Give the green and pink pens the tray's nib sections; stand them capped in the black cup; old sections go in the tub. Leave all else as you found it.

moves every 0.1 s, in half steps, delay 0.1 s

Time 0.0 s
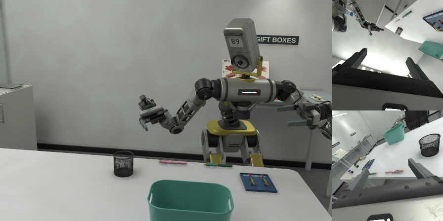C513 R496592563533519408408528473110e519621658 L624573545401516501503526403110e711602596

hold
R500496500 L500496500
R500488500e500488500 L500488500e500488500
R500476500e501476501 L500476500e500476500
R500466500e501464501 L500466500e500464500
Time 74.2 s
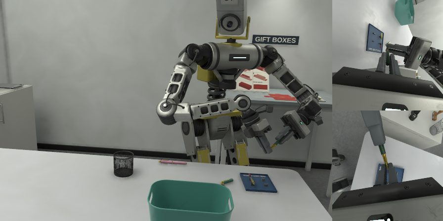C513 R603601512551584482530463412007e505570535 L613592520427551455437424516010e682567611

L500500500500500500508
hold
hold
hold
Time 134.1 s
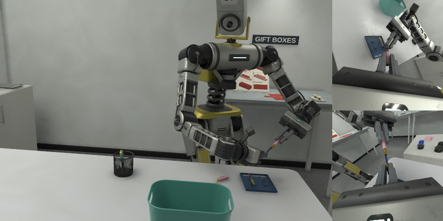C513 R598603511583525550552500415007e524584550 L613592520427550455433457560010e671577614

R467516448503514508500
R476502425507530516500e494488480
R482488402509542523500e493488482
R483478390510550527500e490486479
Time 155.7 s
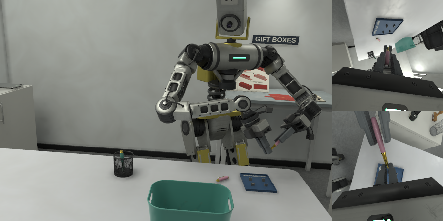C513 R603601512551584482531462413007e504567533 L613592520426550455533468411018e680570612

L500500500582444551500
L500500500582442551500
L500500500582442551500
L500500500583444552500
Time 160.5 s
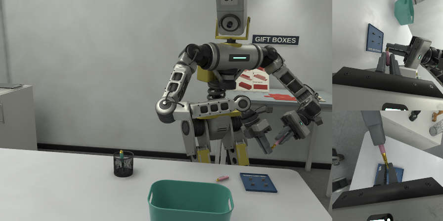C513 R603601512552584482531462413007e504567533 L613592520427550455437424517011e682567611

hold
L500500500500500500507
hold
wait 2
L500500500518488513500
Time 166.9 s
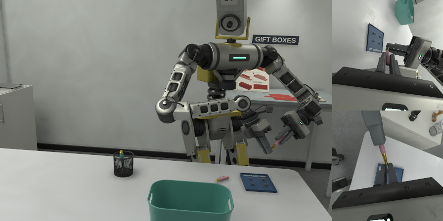C513 R603601512552584482531462413007e504567533 L613592520427551455437424516011e682567611

hold
hold
hold
L500500500518488510500
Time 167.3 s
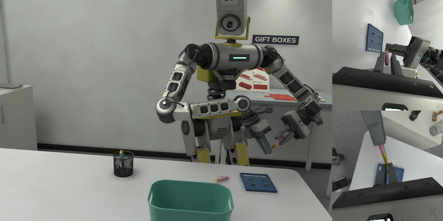C513 R603601512551584482531462413007e504567533 L613592520426550455438423517018e682567611

L500500500551466531500
L500500500574450545500
L500502500582444551500
L500500500582444551500
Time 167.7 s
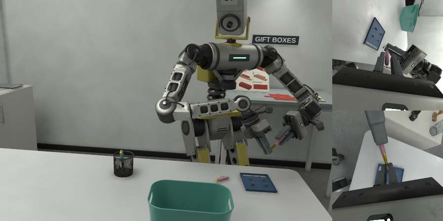C513 R603601512551584482531462413007e504567533 L613592520426550455454414478018e682568611

L500500500582444551500e493508504
L500500500582444551500
L500500500582444551500
L500500500582444551500
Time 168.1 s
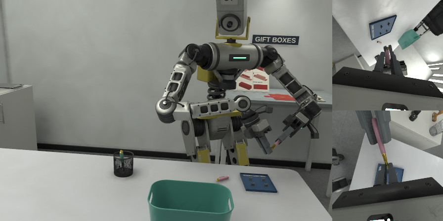C513 R603601512552584482531462413007e504567533 L613592520426550454506438422018e681569612

L500500500582444551500
L500500500582444551500
L500500500582444551500
L500500500582444551500
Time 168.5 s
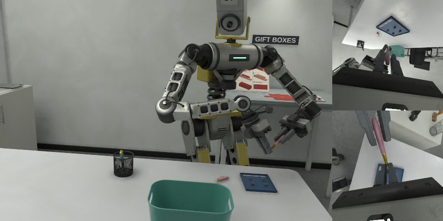C513 R603601512551584482531462413007e504567533 L613592520426550454558511419018e680570612

L500500500583444552500
L500500500583444552500
L500500500582444551500
L500500500583444549500
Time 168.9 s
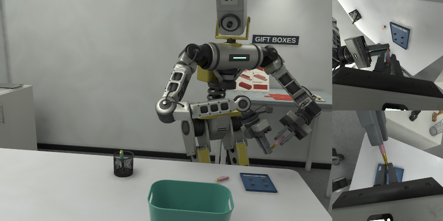C513 R603601512551584482531462413007e504567533 L613592520426550455566566464018e679570612

L499500501582444551500e489510503
L500500500582444551500
L500500500582444551500
L500500500565456540500
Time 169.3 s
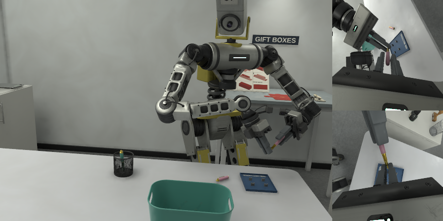C513 R603601512552584482531462413007e504567533 L613592520426550455530584544018e677572613

L500500500533478518500
L500500500508494506500
hold
hold
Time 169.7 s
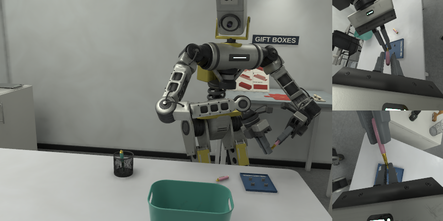C513 R603601512551584482531462413007e504567533 L613592520426550455511575565018e677573613

L500498500499500499497
hold
L500500500500500500497
hold
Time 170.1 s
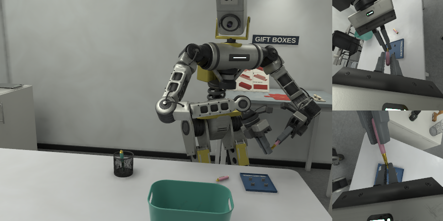C513 R603601512551584482531462413007e504567533 L613592520427550454511575565012e677573613

L501500499500500500497
hold
hold
L500500500
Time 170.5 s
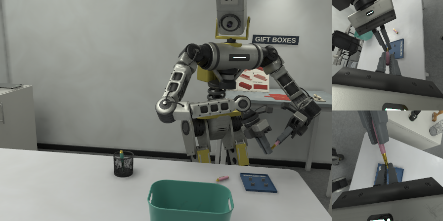C513 R603601512551584482531462413007e504567533 L613592520427550455511575565010e677573613

L500500500483512489500
L500500500449534469500
L500500500425550453500
L500500500418556449500
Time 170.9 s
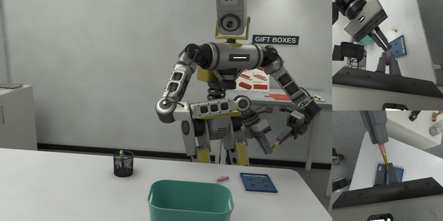C513 R603601512552584482531462413007e504567533 L613592520427550455532585542010e677572613

L499498499418556449500
L499498499417556451500
L499498499417556451500
L500498500417556451500
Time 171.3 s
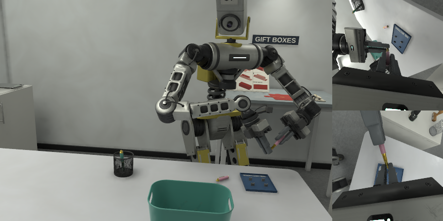C513 R602601512551584482531462413007e504567533 L613592520427551455566569471010e679571612

L500498500417556451500
L499498501418556449500
L497500500418556449500
L499500499417558451500
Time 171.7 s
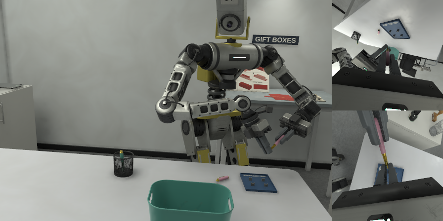C513 R602601512552584482531462413007e504567533 L613592520427551454553500415010e680569612

L500498500417558451500
L500498500418556449500
L499498501418556449500
L499500501418556449500
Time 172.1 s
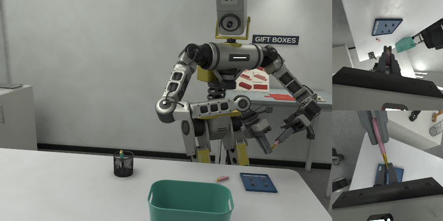C513 R603601512552584482531462413007e504567533 L613592520427550454511443419011e681568612

L500500500418556449500
L501500499418556449500
L503500497417556451500
L501498499417556451500
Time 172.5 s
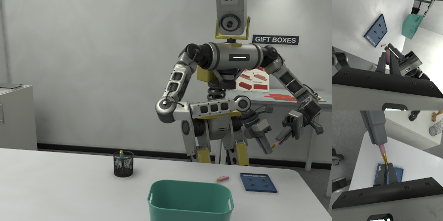C513 R603601512552584482531462413007e504567533 L613592520426551455458414472011e682568611

L500498500435544460500
L499498499466522480500
hold
hold
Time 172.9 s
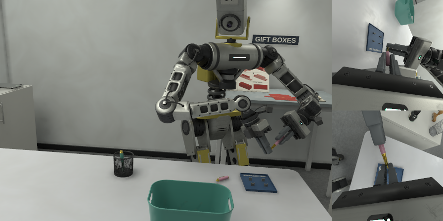C513 R603601512552584482531462413007e504567533 L613592520427551455437424516011e682567611

hold
L499500501499500501495
L499498501499500501495
L500498500500500500495
hold
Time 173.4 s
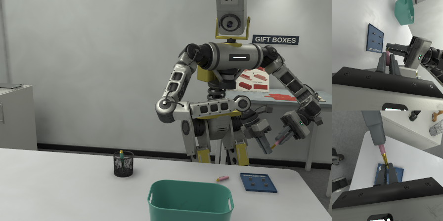C513 R603601512552584482531462413007e504567533 L613592520427551455437424516010e682567611

hold
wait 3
R500502500500500500525
hold
hold
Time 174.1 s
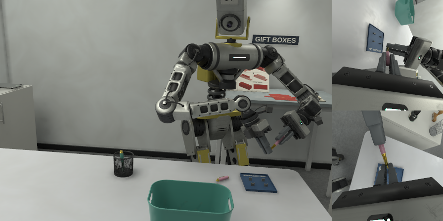C513 R603601512552584482531462413008e504567533 L613592520427551455437424516010e682567611

hold
R496502496
R484508490
R472518483
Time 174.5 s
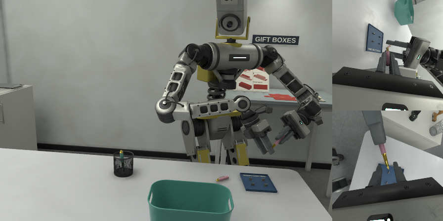C513 R602602512552584482531462413032e503567533 L613592520426550455438424516010e682567611

R462526476500502500500
R455526472504512501500
R453520470513528501500
R456512470520544500500 L500500500503498503500
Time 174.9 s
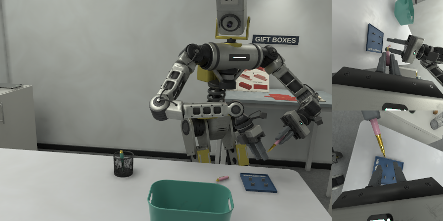C513 R595606507551584481528463411032e497565535 L613592520427551455437424516010e682567611

R459508473525554500500 L500500500506496506500
R458506477527558501500 L500500500507496504500
R458506480527560501500
R458506483528562500500 L500500500501498501500
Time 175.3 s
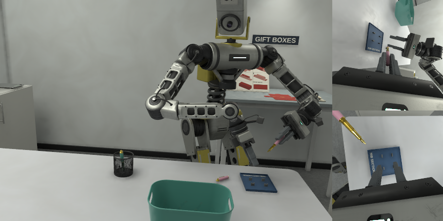C513 R584609501542588479488483402032e493565538 L613592520426550455439422512010e682567611

R458506489528562500500
R459506490527560501500
R460506494527560501500
R462504496528560500500
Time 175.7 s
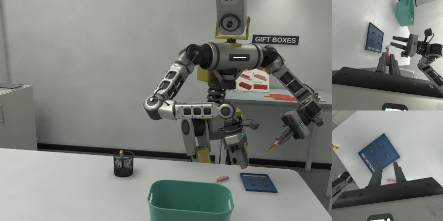C513 R576610499534592480450500413032e492566540 L613592520426550454440421511010e682567611

R462504499528562500500
R463506503527562501500
R466506506527560501500
R470504507528560500500
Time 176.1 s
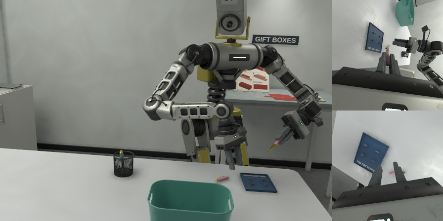C513 R568611498526596486417515446032e492567542 L613592520426550455440421511010e682567611

R473504507528560500500
R475504509528560503500e510516513
R479504510528560503500
R483504511528560500500
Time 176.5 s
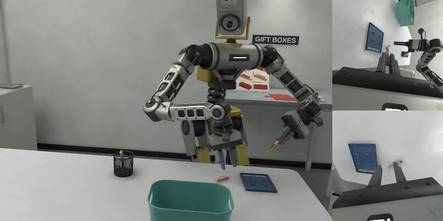C513 R562612500521598497403521491032e492570544 L613592520426550455439421511010e682567611

R484504510528562500500
R487504510527562501500
R489504508527560501500
R493504507528560500500
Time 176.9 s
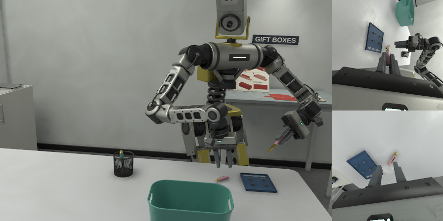C513 R558613502522597508412516545032e495573547 L613592520426550455439421511010e682567611

R497502506528560500500
R499504504525554500500e503504503
R500510503521546501500
R500514503513530501500
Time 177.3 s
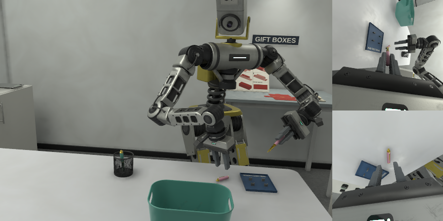C513 R557613504528595516435506576032e496575549 L613592520426550455440421511010e682567611

R503514503506514500500
R501512501
hold
hold
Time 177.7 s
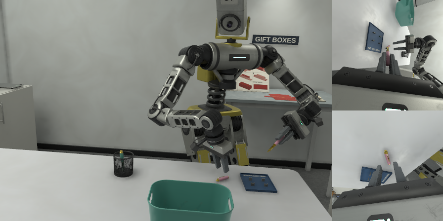C513 R558616504530594518447500585032e497576550 L613592520426550455440421511010e682567611

hold
R500510500
R501522501
R501532504
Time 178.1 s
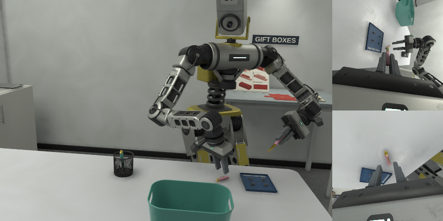C513 R558618504530594518447500585032e497576550 L613592520426550455439421511010e682567611

R501538504500500503500
R503534503
R503524503
R501514501
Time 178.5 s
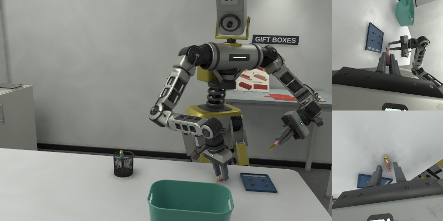C513 R558625505529594518447500585032e498577552 L613592520426550455439421511010e682567611

R501508501
R500504500
R500502500
hold
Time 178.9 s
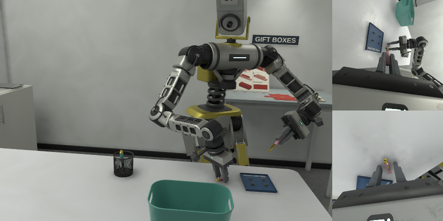C513 R558627505529594518447500585032e498578552 L613592520426550455439421511010e682567611

hold
R500500500500500500468
hold
hold
hold
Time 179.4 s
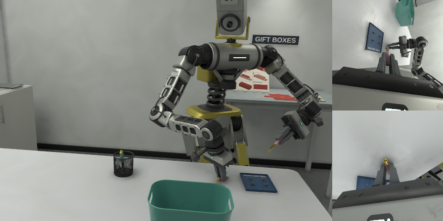C513 R558627505529594518447500585011e498578552 L613592520426550455439421511010e682567611

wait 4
R503488500500500497500
R513474501503500494500
R544460501511500483500
R578452501518500470500
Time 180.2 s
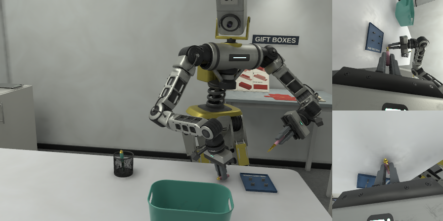C513 R559624505530593519447500585011e498577551 L613592520426550455439421511010e682567611

R600450501525500460500
R610450503528500455500
R603450501524500459500
R586456504518500467500
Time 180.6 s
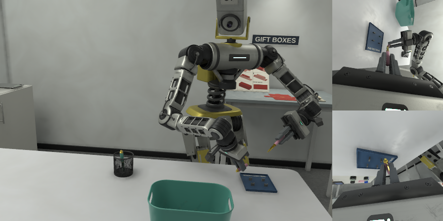C513 R582612506557574536447500585011e513580546 L613592520426550455439421511010e682567611

R557468508511500483500
R531482511504500493500
R516490510
R510494507
